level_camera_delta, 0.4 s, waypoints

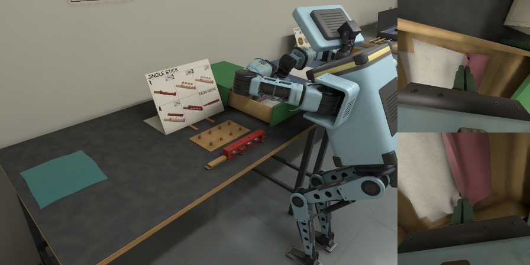R 466 683 1651, -20 96 20, -65 -28 70, 2. L 330 680 1521, -20 96 20, -66 -28 70, 2. Base. Camera 749, 2 51 86, 100 -3 0

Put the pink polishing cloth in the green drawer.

R513515486504501505499 L514516486505501505501 B500500500
